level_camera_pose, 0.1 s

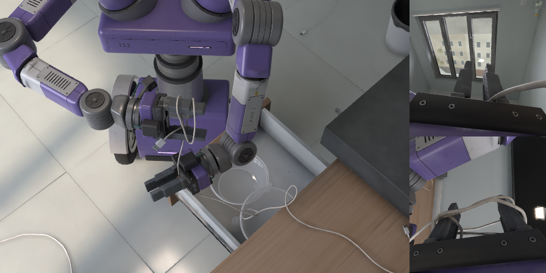R -37 988 596, 98 -4 -18, 0 -97 25, 66. L -147 1141 510, -87 0 -49, 47 -23 -85, 22. Camera 1410, -2 87 49, 100 3 0
R491747399598496482500403525066 L463785378413500451547477415022

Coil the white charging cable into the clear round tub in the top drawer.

R491747399598495482491402481066 L463785377412500452546476415022
